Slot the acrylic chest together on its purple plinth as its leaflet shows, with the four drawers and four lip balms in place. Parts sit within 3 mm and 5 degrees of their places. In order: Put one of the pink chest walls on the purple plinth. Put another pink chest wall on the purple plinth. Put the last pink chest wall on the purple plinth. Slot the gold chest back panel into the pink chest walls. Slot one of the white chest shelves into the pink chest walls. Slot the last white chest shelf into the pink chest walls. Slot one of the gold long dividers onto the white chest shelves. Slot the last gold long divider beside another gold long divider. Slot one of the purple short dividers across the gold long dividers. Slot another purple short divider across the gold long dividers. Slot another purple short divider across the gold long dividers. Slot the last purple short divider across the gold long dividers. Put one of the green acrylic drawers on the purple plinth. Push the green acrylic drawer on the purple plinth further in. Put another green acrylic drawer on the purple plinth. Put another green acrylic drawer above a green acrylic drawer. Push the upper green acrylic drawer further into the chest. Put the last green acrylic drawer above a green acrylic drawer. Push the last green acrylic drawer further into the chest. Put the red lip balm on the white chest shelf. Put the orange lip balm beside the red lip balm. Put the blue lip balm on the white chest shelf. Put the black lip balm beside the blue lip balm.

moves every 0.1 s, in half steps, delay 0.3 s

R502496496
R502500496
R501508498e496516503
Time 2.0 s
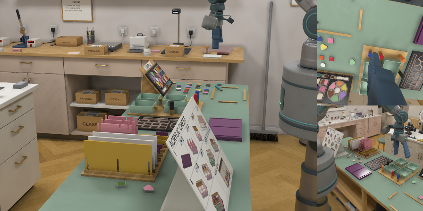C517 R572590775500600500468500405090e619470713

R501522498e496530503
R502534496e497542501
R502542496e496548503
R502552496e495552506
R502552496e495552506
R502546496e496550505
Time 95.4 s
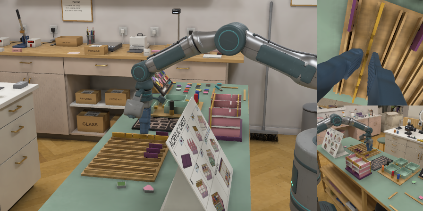C517 R485654645500600500480500402015e565552608

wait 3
R504512500
R505528503
R505534503
R503526504502500501500
hold
R503502499502498501485
hold
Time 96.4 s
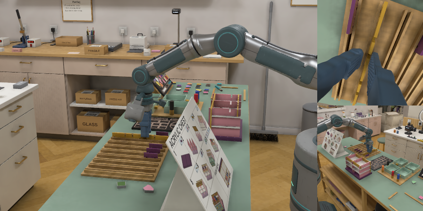C517 R486660646500600500480500402015e564555609

R503498499500500500500
hold
hold
hold
R502492501
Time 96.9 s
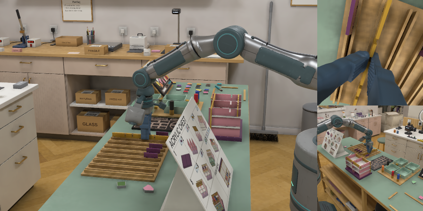C517 R486661646500600500481500402004e564555609

R504472502
R508444502500498500500
R523416507500490500500
R541404515500480500500
R567416527498470499500
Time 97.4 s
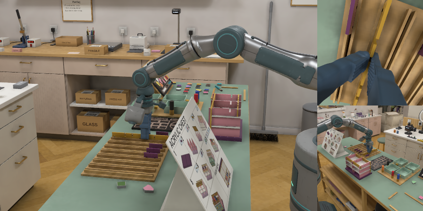C517 R486656646500600500481500402003e565552608

R587438535499460497500
R600456541499454497500
R602462542499452497500
R604464543497452496500
R604464543499452497500
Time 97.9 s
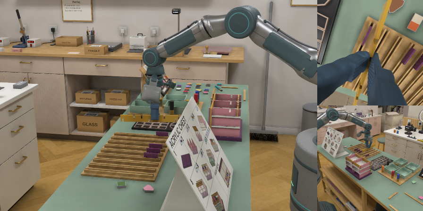C517 R501639652500600500506500400003e578532610

R604464543499452497500
R604464543499452497500
R602464542499450497500
R602464542499450497500
R602464542499452497500
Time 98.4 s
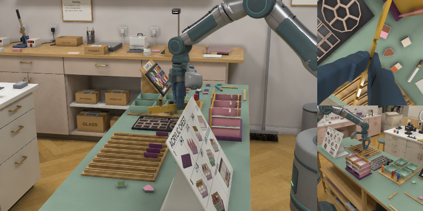C517 R527630663501600499547498412003e594518613

R604464543499452497500
R604464543499452497500
R602464542501452498500
R602468542501452498500
R601478539499452497500
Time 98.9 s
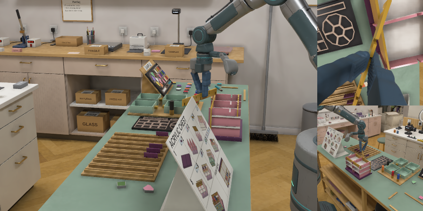C517 R553622674502600498580497440003e609509614

R586506534499460497500
R563536526502470496500
R533550514502484496500
R514544502501494498500
R505524498
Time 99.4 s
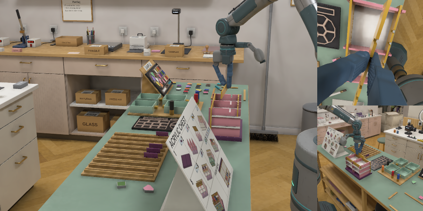C517 R577619684504600498597496476003e619506617

R504506497
hold
hold
hold
hold
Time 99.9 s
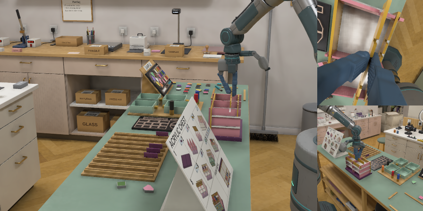C517 R580626686505600499598495481003e618508619

R499496497
hold
hold
R502498496
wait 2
R501498498
R501504498
R500508496
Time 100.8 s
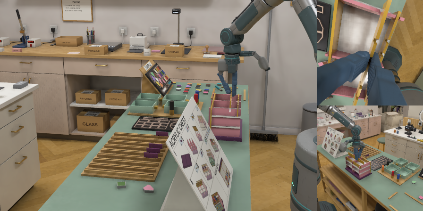C517 R580627685505600499598495481003e618508619

R500508496501498503500
R502508496
R504508497
R501508498
R501508498
R501508498
